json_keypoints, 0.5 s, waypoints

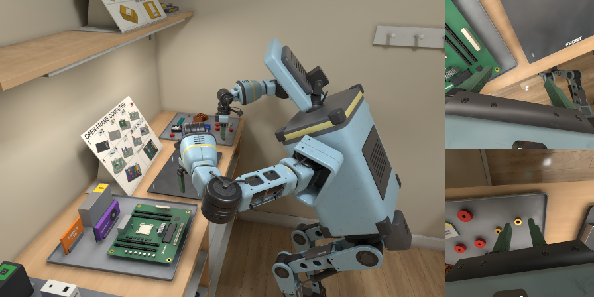R 623 -143 37, 1 2 -100, -50 87 1, 35. L 431 363 106, -1 0 -100, -34 -94 0, 110. Base. Camera -132 1111 786, 45 -74 -50, -85 -53 2
{"right": {"points": [621.9, -145.1, 157.1, 636.6, -166.8, 36.8, 609.2, -119.3, 37.4]}, "left": {"points": [431.9, 363.1, 225.5, 408.9, 302.0, 105.7, 452.7, 424.4, 105.3]}, "base": [0.0, 0.0, 0.000]}

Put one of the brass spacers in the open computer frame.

{"right": {"points": [622.2, -147.2, 147.4, 639.5, -168.2, 27.4, 605.6, -125.1, 27.5]}, "left": {"points": [431.6, 362.8, 225.8, 408.7, 301.6, 106.0, 452.5, 424.0, 105.6]}, "base": [0.0, 0.1, 0.000]}
